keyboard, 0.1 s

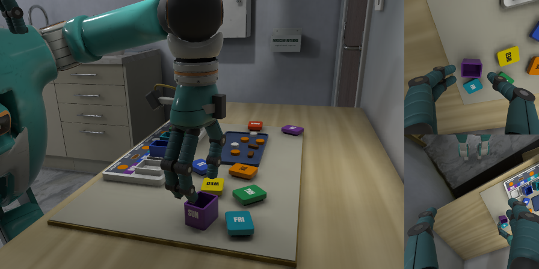R -320 3 467, 0 100 0, 68 0 73, 126, tips 0 -75 146, 12 74 147, -12 74 147. L -10 231 456, 0 100 1, 53 0 85, 57, tips 0 38 145, 12 -37 147, -12 -36 147. Base. Camera 310, -1 33 94, 100 3 0

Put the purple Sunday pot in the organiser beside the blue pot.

-
